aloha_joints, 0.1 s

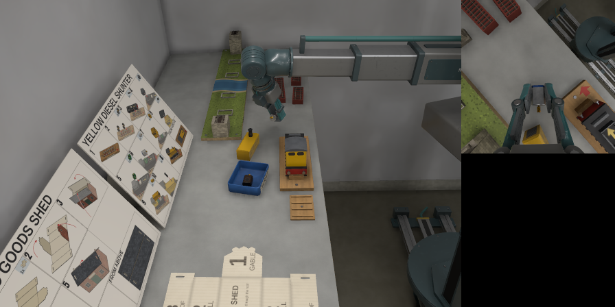R joints -77 95 140 148 -19 -111 -51, 272 648 66, 24 -34 -91, -83 -56 -1, 23. Torso joints 581. Base. Camera -877 982 767, 81 -12 -58, -21 -97 -9
[-1.343, 1.654, 0.140, 0.148, -0.336, -1.934, -0.892, 0.24, 0.581, 0.000, 0.000, 0.000]

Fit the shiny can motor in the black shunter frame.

[-1.323, 1.675, 0.138, 0.145, -0.179, -1.947, -0.574, 0.16, 0.581, 0.000, 0.000, 0.000]
